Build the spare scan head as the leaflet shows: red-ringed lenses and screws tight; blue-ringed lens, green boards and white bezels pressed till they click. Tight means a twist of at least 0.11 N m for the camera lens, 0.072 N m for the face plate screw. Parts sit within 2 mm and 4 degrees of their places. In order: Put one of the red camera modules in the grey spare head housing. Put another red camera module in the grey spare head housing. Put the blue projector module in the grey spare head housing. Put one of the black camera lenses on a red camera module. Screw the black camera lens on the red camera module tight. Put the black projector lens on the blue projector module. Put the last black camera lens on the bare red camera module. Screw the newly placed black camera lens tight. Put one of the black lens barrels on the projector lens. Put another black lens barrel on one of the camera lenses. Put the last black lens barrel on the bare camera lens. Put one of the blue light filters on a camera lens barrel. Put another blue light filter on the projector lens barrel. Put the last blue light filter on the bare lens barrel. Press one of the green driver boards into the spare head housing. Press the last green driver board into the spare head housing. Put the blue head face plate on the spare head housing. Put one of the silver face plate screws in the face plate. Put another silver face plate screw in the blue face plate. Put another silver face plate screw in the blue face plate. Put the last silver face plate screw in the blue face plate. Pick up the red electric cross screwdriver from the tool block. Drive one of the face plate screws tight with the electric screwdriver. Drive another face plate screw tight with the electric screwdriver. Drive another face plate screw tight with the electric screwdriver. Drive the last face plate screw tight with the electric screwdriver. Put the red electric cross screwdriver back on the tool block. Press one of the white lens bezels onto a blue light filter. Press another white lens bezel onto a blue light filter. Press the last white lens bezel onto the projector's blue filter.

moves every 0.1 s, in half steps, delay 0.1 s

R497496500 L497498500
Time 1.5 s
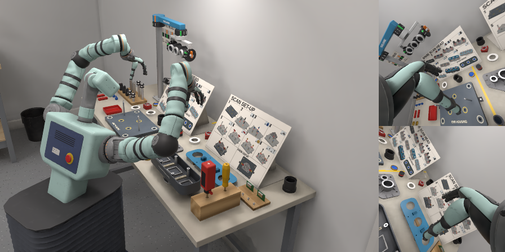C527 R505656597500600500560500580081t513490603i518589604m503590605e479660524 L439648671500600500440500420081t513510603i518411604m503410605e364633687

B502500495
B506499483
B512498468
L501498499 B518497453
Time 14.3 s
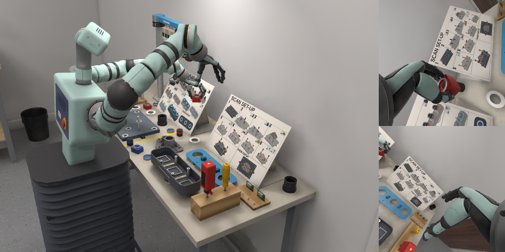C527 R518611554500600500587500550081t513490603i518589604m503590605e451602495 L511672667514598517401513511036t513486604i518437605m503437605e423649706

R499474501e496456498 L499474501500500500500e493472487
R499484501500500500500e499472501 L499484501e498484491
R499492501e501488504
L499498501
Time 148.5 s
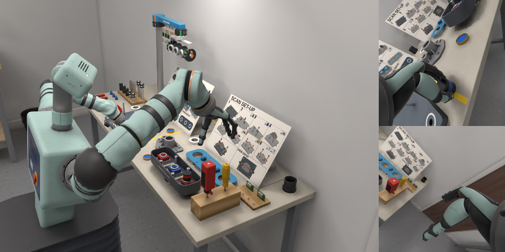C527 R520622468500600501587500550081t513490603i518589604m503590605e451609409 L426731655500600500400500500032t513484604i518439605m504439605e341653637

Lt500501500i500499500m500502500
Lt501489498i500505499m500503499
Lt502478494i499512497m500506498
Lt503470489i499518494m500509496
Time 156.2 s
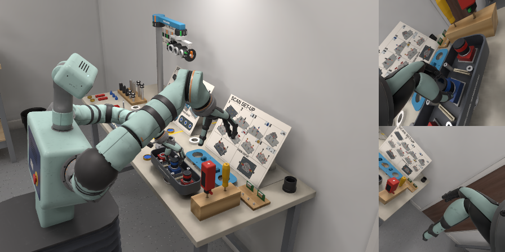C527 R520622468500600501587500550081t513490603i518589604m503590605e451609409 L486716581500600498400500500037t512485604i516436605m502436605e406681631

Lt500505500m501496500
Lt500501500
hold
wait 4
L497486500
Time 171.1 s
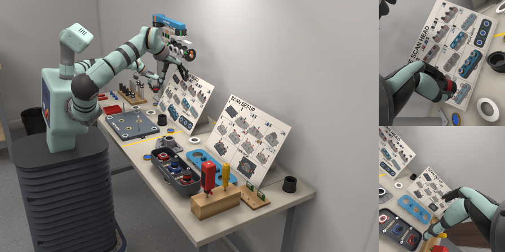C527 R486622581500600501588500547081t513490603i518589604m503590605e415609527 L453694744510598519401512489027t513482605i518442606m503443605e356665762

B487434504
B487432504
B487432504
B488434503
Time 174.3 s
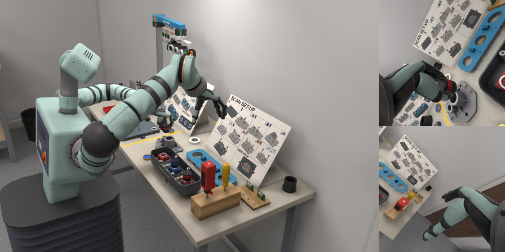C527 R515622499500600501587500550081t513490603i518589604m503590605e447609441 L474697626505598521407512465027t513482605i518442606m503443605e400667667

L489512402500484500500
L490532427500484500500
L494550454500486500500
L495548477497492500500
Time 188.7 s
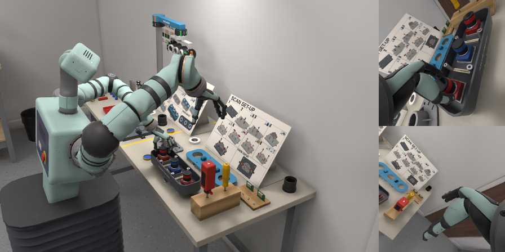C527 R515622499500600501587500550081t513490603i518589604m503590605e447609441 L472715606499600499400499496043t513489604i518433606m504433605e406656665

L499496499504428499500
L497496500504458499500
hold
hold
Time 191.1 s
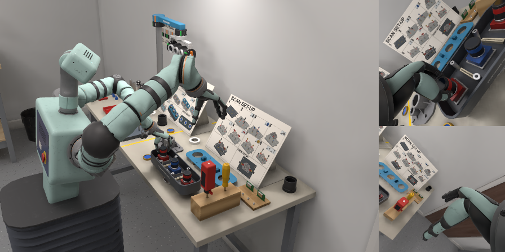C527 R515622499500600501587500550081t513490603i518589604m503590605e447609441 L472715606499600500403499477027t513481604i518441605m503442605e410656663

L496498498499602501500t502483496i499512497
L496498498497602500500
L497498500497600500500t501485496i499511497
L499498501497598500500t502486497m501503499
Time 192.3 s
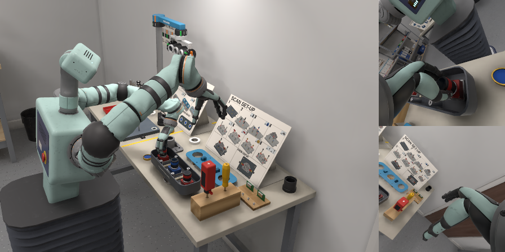C527 R515622499500600501587500550081t513490603i518589604m503590605e446609441 L472715606500600499547500588027t513481604i518441605m503442605e420663654

L496496501501526499500
hold
hold
L499498501
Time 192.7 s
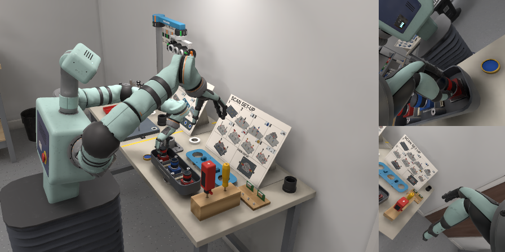C527 R515622499500600501587500550081t513490603i518589604m503590605e446609441 L472715606500600499568500573027t513481604i518441605m503442605e424662650

hold
hold
Lt502485496
Lt501492498i499506499m500502499
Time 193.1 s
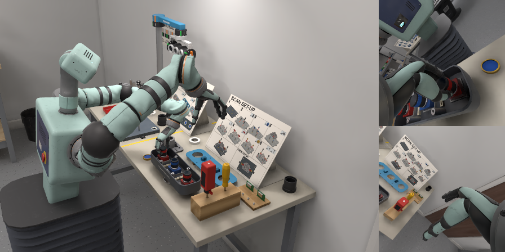C527 R515622499500600501587500550081t513490603i518589604m503590605e446609441 L472715606500600500568500573028t513482604i518440605m503441605e424662650

Lt499500500i500501500m500501500
Lt500501500i500499500m500499500
Lt500502500i500498500m500498500
Lt500502500i500498500m500497500
Lt500503500i500498500m500497500
Lt500506500i500494500m500494500
Lt500505500i500495500
Lt500503500
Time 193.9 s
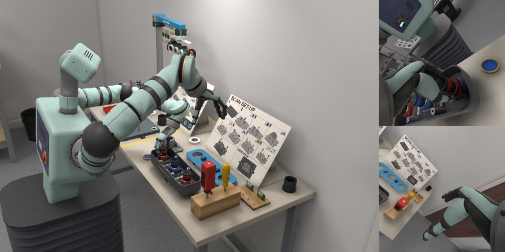C527 R515622499500600501587500550081t513490603i518589604m503590605e446609441 L472715606500600500568500573039t513487604i518435606m503436605e424662650

Li499499500
Lm500499500
hold
L496496501501482501500
L496496501501450501500e473498530
L496498501500422500500
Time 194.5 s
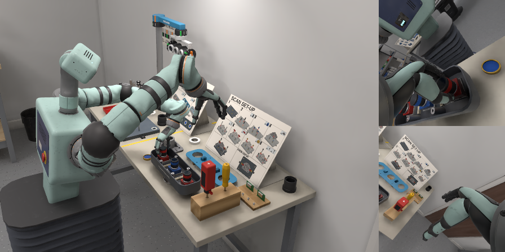C527 R515622499500600501587500550081t513490603i518589604m503590605e446609441 L472715606500600500564500577043t513489604i518433605m503433605e424662651

L496498501500408500500
L496496501500402500500
L497498500499400499500e437484544
L497498500499400499500
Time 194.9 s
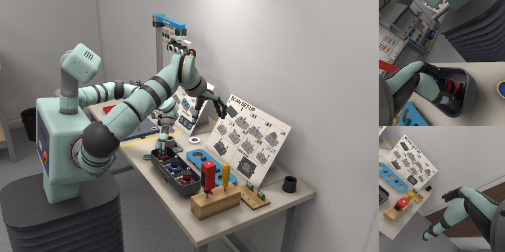C527 R515622499500600501587500550081t513490603i518589604m503590605e446609441 L472715606499600501502499600043t513489604i517433605m503433605e412662661

L497496500499400499500
L497498500499402499500
L497498500499406499500
L496496498499408499500
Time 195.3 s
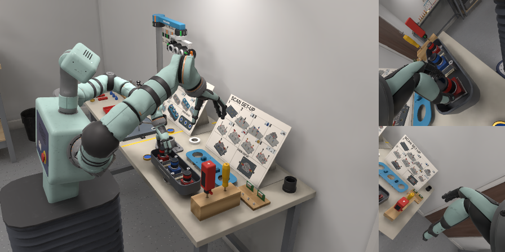C527 R515622499500600501587500550081t513490603i518589604m503590605e447609441 L472715606498600501432498574043t513489604i517433606m503433605e402653667

L499496499501404499500
L500496500500400497500
L500496500500400497500
L500496500501404499500
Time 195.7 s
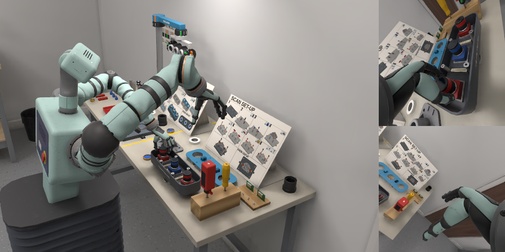C527 R515622499500600501587500550081t513490603i518589604m503590605e447609441 L472715606498600499400499509043t513489604i517433606m503433605e404653666

L497496500503416497500
L497496500503438497500
L497496500503468500500
hold
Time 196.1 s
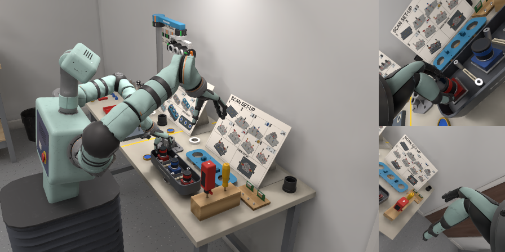C527 R515622499500600501587500550081t513490603i518589604m503590605e447609441 L472715606500600498414500450043t513489604i517433606m503433605e416652659

hold
L499498501501500499500
hold
hold
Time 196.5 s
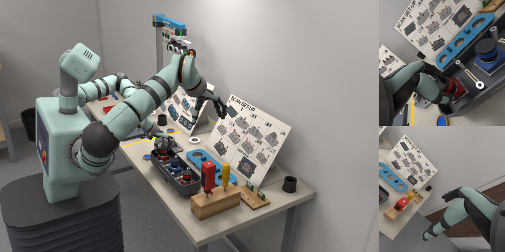C527 R515622499500600501587500550081t513490603i518589604m503590605e447609441 L472715606500600499416500446043t513489604i517433606m503433605e417651657

Lt500495500i500505500m500504500
hold
Lt500495500i500505500m500505500
Lt500496500i500506500m500505500
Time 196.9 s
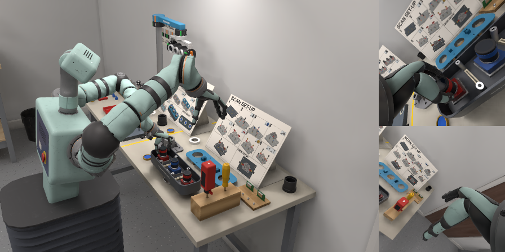C527 R515622499500600501587500550081t513490603i518589604m503590605e447609441 L472715606500600500416500446037t513486605i517436606m503436605e417651657

Lt500496500m500504500
Lt500501500i500501500m500501500
Lt500494499i500504499
Lt501486497i500509498m501502499
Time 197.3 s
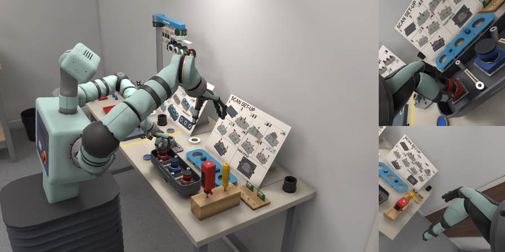C527 R515622499500600501587500550081t513490603i518589604m503590605e447609441 L472715606500600500416500446031t513484605i517440606m503440605e417651657

Lt502479494i500513496m501505498
hold
Lt501480495i499515496m500506499
Lt501481495
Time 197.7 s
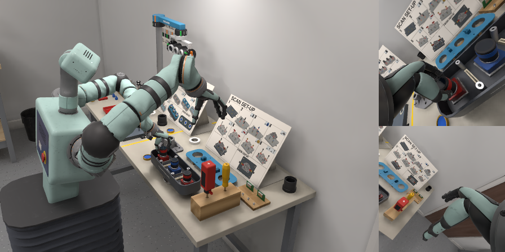C527 R515622499500600501587500550081t513490603i518589604m503590605e447609441 L472715606500600500416500446027t513480604i518441605m504441604e417651657

L499498501500512500500
L497498500501544501500t502481495
L497498500501574501500t502483496i500513497m500504499
L497498500500590500500t501484496i500512497m500503499
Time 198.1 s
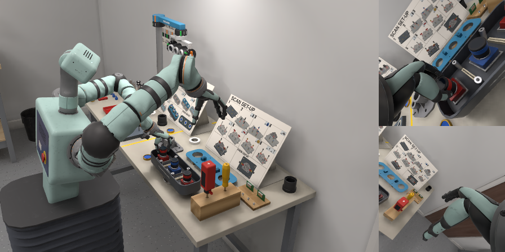C527 R515622499500600501587500550081t513490603i518589604m503590605e447609441 L472715606499600500406499467026t513481604i517441605m503442605e414653660

L497498500497598500500t501485496i500511497e443498536
L497500500497602500500t501486496i499510497m500502499
L497500500497600500500t502487497
L497498500497594500500t502485496i499512497m501503499
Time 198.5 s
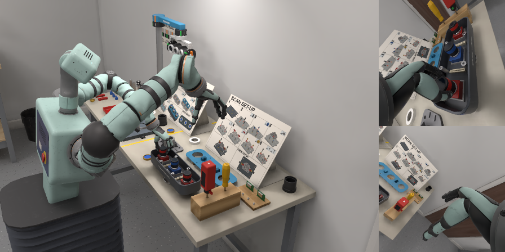C527 R515622499500600501587500550081t513490603i518589604m503590605e447609441 L472715606499600501408498540027t512481604i518441605m503442604e403653667

L499498501499592499500t502481495i499514496m501505499
L499498501499596499500i500515496
L497498500499598501500
L497498500499600501500
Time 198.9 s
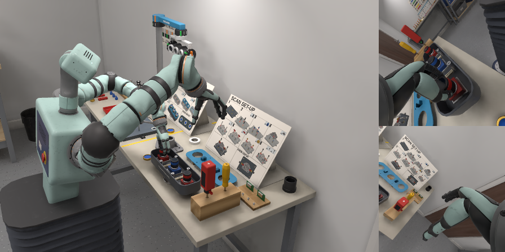C527 R515622499500600501587500550081t513490603i518589604m503590605e447609441 L472715606500600501458499591026t513480604i518441605m504442605e404654667

L497498500499600501500
L497498500499600501500
L497498500500598500500
L497498500500588500500
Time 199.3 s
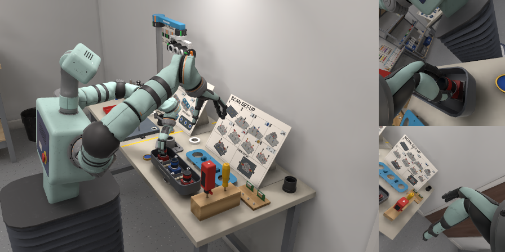C527 R515622499500600501587500550081t513490603i518589604m503590605e447609441 L472715606500600499533500594026t513480604i519441605m504442605e415661659

L496498501503568500500t502483495i498514496
L496498501503538500500
Lt502484496i499513497
Lt502489498i500510498m500503499
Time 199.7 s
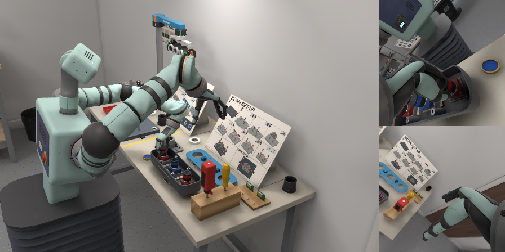C527 R515622499500600501587500550081t513490603i518589604m503590605e446609441 L472715606500600500568500573027t513481604i517441605m504442605e424661650

Lt502488498
Lt501491498i500507498m500502499
Lt500497500i500502500m500501500
Lt500500499i500499500m500499500
Lt500501500i499499500m500498500
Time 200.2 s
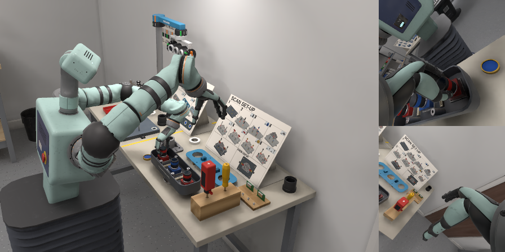C527 R515622499500600501587500550081t513490603i518589604m503590605e446609441 L472715606500600500568500573028t513482605i518440606m503442605e425661650

Lt500502500i499498500m500498500
Lt500502500i500498500m500497500
Lt500506500i500493500m500494500
Lt500505500i500494500m500494500
hold
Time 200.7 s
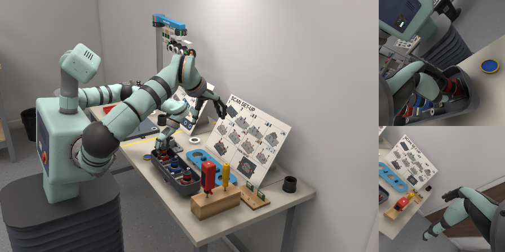C527 R515622499500600501587500550081t513490603i518589604m503590605e446609441 L472715606500600500568500573038t513486604i518435606m503436605e425661650

Li500499500
hold
hold
L499496501500492500500m500499500e499494501
L499496501500462500500e481496520
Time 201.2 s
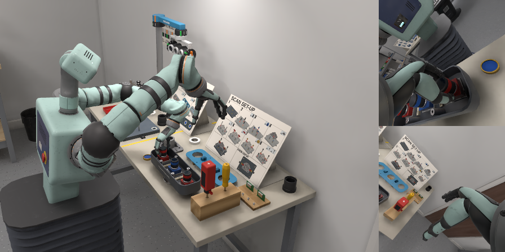C527 R515622499500600501587500550081t513490603i518589604m503590605e446609441 L472715606500600500568500574043t513489604i518433606m503433605e425661650

L496496501500432500500
L496498501500414500500
L496496501500404500500
L497496500499400499500e440486547
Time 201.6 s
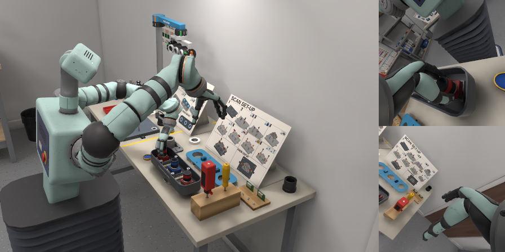C527 R515622499500600501587500550081t513490603i518589604m503590605e446609441 L472715606499600501520499598043t513489604i518433606m503433605e417661658

L497498500499400499500
L497498500499400499500
L499496501500400497500
L497496500500404497500
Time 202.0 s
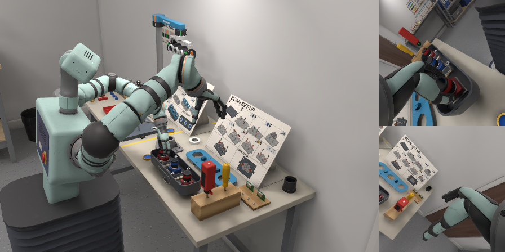C527 R515622499500600501587500550081t513490603i518589604m503590605e447609441 L472715606499600502446498584043t513489604i518433606m503433605e404655666

L494496497499408499500
L497496497499406499500
L500496500499402499500
L500494500500400497500
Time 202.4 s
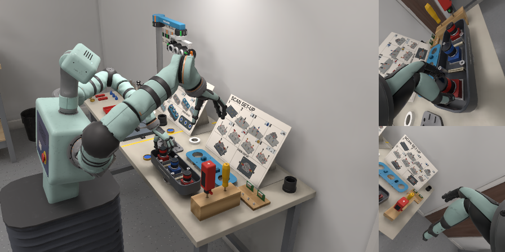C527 R515622499500600501587500550081t513490603i518589604m503590605e447609441 L472715606498600500404498527043t513489604i518433606m503433605e403649667

L500494500502400496500
L500496500503410497500
L497496500501426499500
L497496500501456499500
